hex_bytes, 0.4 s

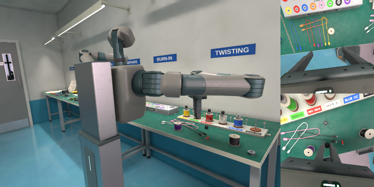R 358 336 1033, 0 100 0, 31 0 -95, 20. L -140 173 1501, 0 100 0, 68 0 -74, 128. Base. Camera 456, -1 16 99, 100 6 0

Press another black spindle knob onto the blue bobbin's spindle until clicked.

C7292179F800800800FE38008047FE800800800000800800800
